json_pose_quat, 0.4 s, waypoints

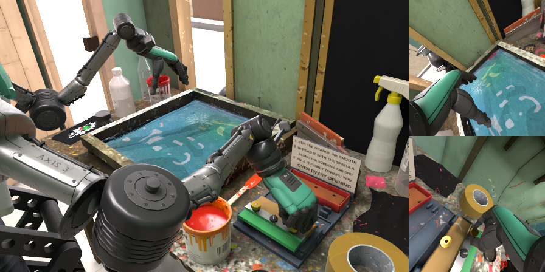R 530 -402 79, -1 1 -100, 21 -98 -1, 12, tips 16 28 124, 15 65 125, 7 45 62, -10 43 56, -22 42 51. L 556 125 234, 0 0 -100, -100 0 0, 96, tips 15 12 123, 21 -106 124, 4 -106 125, -13 -107 122, -28 -104 102. Base. Camera 118 -705 597, 48 72 -51, 81 -58 -7
{"right": {"position": [0.530, -0.402, 0.079], "rotation": [0.004, -0.994, -0.105, 0.003], "gripper": 0.012, "thumb": [0.016, 0.028, 0.124], "index": [0.015, 0.065, 0.125], "middle": [0.007, 0.045, 0.062], "ring": [-0.010, 0.043, 0.056], "little": [-0.022, 0.042, 0.051]}, "left": {"position": [0.556, 0.125, 0.234], "rotation": [0.001, 0.707, -0.707, -0.001], "gripper": 0.096, "thumb": [0.015, 0.012, 0.123], "index": [0.021, -0.106, 0.124], "middle": [0.004, -0.106, 0.125], "ring": [-0.013, -0.107, 0.122], "little": [-0.028, -0.104, 0.102]}, "base": [0.000, 0.000, 0.000]}

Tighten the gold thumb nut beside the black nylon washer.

{"right": {"position": [0.529, -0.400, 0.079], "rotation": [0.004, -0.850, -0.526, 0.003], "gripper": 0.018, "thumb": [0.016, 0.023, 0.124], "index": [0.015, 0.069, 0.125], "middle": [0.007, 0.043, 0.072], "ring": [-0.010, 0.041, 0.062], "little": [-0.021, 0.040, 0.057]}, "left": {"position": [0.555, 0.125, 0.233], "rotation": [0.000, 0.707, -0.707, 0.000]}}
